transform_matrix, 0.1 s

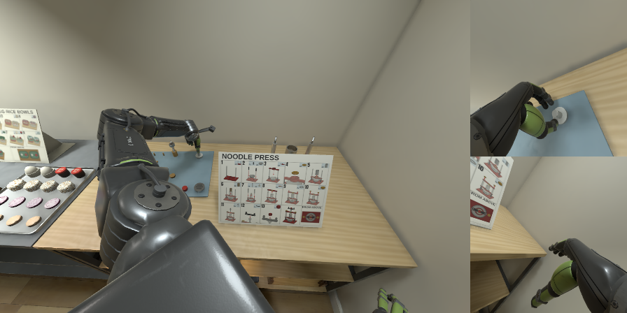R 368 -134 72, 58 0 -81, 81 -1 58, 96, tips 15 -12 123, 21 106 124, 4 106 125, -13 107 122, -28 104 102. L 340 740 73, -1 -2 -100, -40 -92 2, 29, tips 15 -25 124, 24 -69 125, 6 -69 125, -10 -40 66, -22 -39 59. Base. Head 51 43. Camera 73 67 648, 46 57 -68, 78 -63 0
right matrix: 0.014 0.812 0.584 0.368 1.000 -0.015 -0.003 -0.134 0.006 0.584 -0.812 0.072; gripper: 0.096; thumb: 0.015 -0.012 0.123; index: 0.021 0.106 0.124; middle: 0.004 0.106 0.125; ring: -0.013 0.107 0.122; little: -0.028 0.104 0.102
left matrix: 0.916 -0.401 -0.006 0.340 -0.401 -0.916 -0.017 0.740 0.001 0.018 -1.000 0.073; gripper: 0.029; thumb: 0.015 -0.025 0.124; index: 0.024 -0.069 0.125; middle: 0.006 -0.069 0.125; ring: -0.010 -0.040 0.066; little: -0.022 -0.039 0.059
base: 0.000 0.000 0.000
head: 0.895 0.742

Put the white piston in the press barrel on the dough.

right matrix: 0.014 0.812 0.583 0.367 1.000 -0.016 -0.002 -0.134 0.007 0.583 -0.812 0.072
left matrix: 0.916 -0.401 -0.002 0.340 -0.401 -0.916 -0.011 0.741 0.003 0.010 -1.000 0.065; gripper: 0.030; thumb: 0.015 -0.024 0.124; index: 0.024 -0.070 0.126; little: -0.021 -0.039 0.060
head: 0.892 0.741
